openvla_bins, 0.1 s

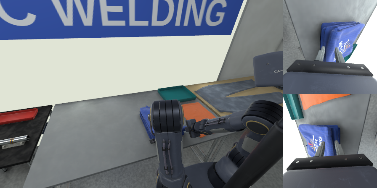R 309 247 923, -22 29 93, 23 94 -24, 33. L 143 273 873, 0 24 97, -24 -94 23, 33. Base. Camera 1614, 3 -84 -54

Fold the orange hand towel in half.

128 123 128 124 131 125 84 129 123 128 124 130 120 84 128 128 128
